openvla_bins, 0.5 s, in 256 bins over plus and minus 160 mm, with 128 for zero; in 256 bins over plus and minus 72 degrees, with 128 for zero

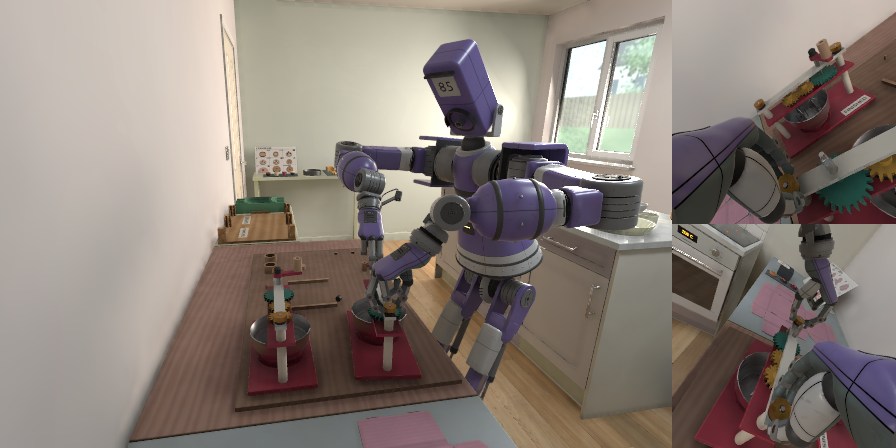R 102 101 971, 1 96 28, -7 28 -96, 26, tips 15 27 125, 24 68 126, 6 67 126, -11 44 55. L 110 166 750, 0 96 28, 99 -4 14, 23, tips 22 -28 124, 23 -65 125, 6 -67 125, -10 -43 56. Base. Camera 542, 0 -96 -28

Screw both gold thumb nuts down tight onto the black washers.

128 128 128 128 126 127 83 128 128 128 128 127 128 128 129 128 128 126 135 128 128 128 128 127 128 79 124 128 128 128 127 128 128 128 128 128 130 134 128 128 128
